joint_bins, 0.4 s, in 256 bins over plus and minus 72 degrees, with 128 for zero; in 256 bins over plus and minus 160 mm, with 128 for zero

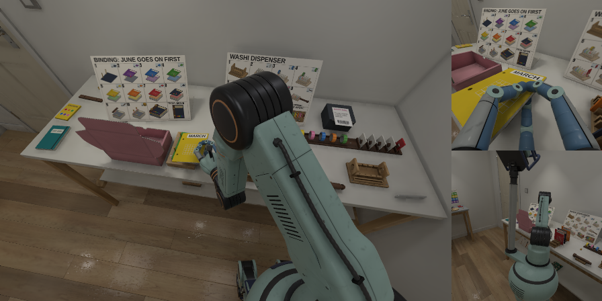R joints -33 50 130 9 -86 114, 477 297 120, 89 42 -17, 31 -84 -44, 1, tips 0 -7 145, 5 2 145, -11 6 146. Torso joints 287. Base. Head 0 56. Camera 43 210 725, 56 0 -83, -1 -100 0

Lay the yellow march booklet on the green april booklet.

128 129 128 129 128 129 37 128 128 128 128 128 128 128 128 128 128 128 128 128 128 128
